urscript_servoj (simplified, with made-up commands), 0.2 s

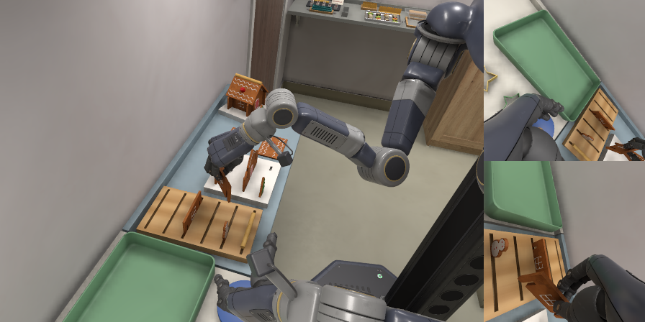R joints -58 49 46 83 -37 -74 -32, 575 9 131, 18 -30 -94, 86 52 0, 1, tips 16 38 125, 24 55 126, 7 54 126, -10 43 56, -22 42 51. L joints 85 73 -78 91 105 -69 69, 491 315 225, 13 -92 -37, -66 -36 66, 96, tips 15 12 123, 21 -106 124, 4 -106 125, -13 -107 122, -28 -104 102. Torso joints 574. Base. Camera 492 633 722, 4 -75 -66, -99 -10 5
right: servoj([-1.0190, 0.8564, 0.8094, 1.4402, -0.6402, -1.2908, -0.5603])
right: rq_move(251)
right: set_thumb([0.016, 0.038, 0.125])
right: set_index([0.024, 0.055, 0.126])
right: set_middle([0.007, 0.054, 0.126])
right: set_ring([-0.010, 0.043, 0.056])
right: set_little([-0.022, 0.042, 0.051])
left: servoj([1.4883, 1.2665, -1.3578, 1.5950, 1.8264, -1.1958, 1.1991])
left: rq_move(0)
left: set_thumb([0.015, 0.012, 0.123])
left: set_index([0.021, -0.106, 0.124])
left: set_middle([0.004, -0.106, 0.125])
left: set_ring([-0.013, -0.107, 0.122])
left: set_little([-0.028, -0.104, 0.102])
set_torso([0.574])
set_base([0.000, 0.000, 0.0000])

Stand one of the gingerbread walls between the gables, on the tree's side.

right: servoj([-0.9704, 0.8327, 0.8207, 1.5269, -0.4736, -1.3630, -0.7982])
right: rq_move(255)
right: set_thumb([0.017, 0.051, 0.121])
right: set_index([0.023, 0.049, 0.124])
right: set_middle([0.006, 0.048, 0.123])
right: set_ring([-0.010, 0.044, 0.055])
set_base([0.000, 0.000, -0.0001])
